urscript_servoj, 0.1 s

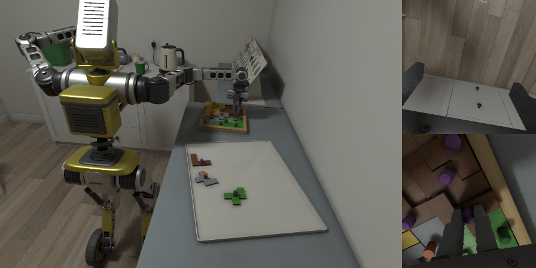R joints 85 9 87 80 95 93 -71, 365 -575 47, 0 0 -100, -30 -95 0, 14. L joints 116 48 -101 90 -73 98 -138, 469 254 195, 0 0 -100, 0 100 0, 110. Torso joints 363. Base. Camera -833 -462 644, 84 5 -54, 9 -99 4
servoj([1.4865, 0.1577, 1.5173, 1.3978, 1.6615, 1.6252, -1.2465]) # right
rq_move(222) # right
servoj([2.0250, 0.8335, -1.7704, 1.5735, -1.2683, 1.7100, -2.4101]) # left
rq_move(0) # left
set_torso([0.363])
set_base([0.000, 0.000, 0.0000])

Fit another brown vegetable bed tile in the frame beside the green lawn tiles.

servoj([1.4784, 0.1575, 1.5253, 1.3967, 1.6682, 1.6173, -1.2459]) # right
rq_move(255) # right
